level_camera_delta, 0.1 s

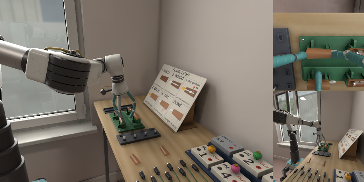R -56 438 841, 14 99 6, 15 -8 99, 53, tips 0 -35 199, 31 19 200, -24 13 198. Base. Camera 492, 0 33 95, 100 0 0

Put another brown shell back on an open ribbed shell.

R500501499500500500485t500505499i496494499m500500500 B500500500
